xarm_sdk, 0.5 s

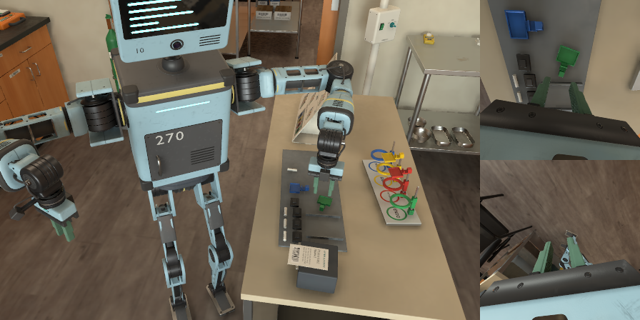R 334 -403 205, 0 -2 -100, -80 -59 1, 29. L 340 407 92, 2 0 -100, 63 77 1, 38. Base. Camera 1176 -218 992, -74 28 -60, 36 93 -1
right.set_servo_cartesian([334.1, -402.9, 204.8, 179.3, -0.7, -53.5])
right.set_gripper_position(222)
left.set_servo_cartesian([339.5, 407.0, 92.2, 179.2, 0.5, 140.7])
left.set_gripper_position(293)
base.move(0.0, 0.0, 0.0)

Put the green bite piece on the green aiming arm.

right.set_servo_cartesian([334.4, -403.2, 204.5, 179.3, -0.7, -53.5])
left.set_servo_cartesian([339.4, 408.2, 59.1, 180.5, 0.1, 134.6])
